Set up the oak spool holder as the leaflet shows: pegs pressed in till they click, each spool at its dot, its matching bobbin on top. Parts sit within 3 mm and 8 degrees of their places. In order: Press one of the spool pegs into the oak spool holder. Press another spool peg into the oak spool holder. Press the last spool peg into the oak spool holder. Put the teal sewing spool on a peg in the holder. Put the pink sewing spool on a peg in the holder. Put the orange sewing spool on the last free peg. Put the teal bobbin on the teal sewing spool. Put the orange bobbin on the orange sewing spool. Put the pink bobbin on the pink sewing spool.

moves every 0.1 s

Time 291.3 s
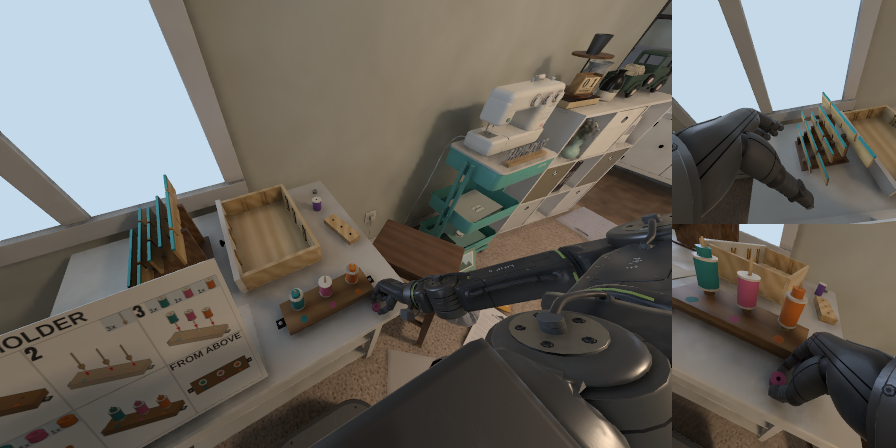C546 R527645318467593483455501589009t512523605i513553606m505536562r492534555l482533550e611559297 L374556290536587535569500428081t513510603i518411604m503410605r489410602l476412586e378549188 E474546

Rt501512496i502489495m500500497r500500497l501500498
R500498499t501513496i502489496
R500489499t501513496m500500497r500500498l500500498
R501479499m500500497r500500498l500500498
R501473499i502488497r500500498
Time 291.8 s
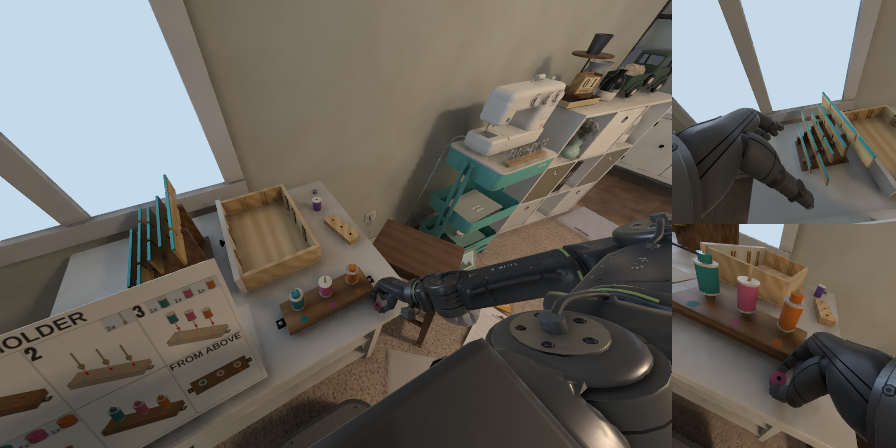C546 R527642318467593483455500589007t512525604i513552605m505537558r492534552l482533547e612557296 L374556290536587535569500428081t513510603i518411604m503410605r489410602l476412586e378549188 E474546

R500474499m500500497r500500498l501501498
R500483500
R500492500t502511497i501487496m500500498r499500498l500500498
Rm500500498r499500498l500500498
hold
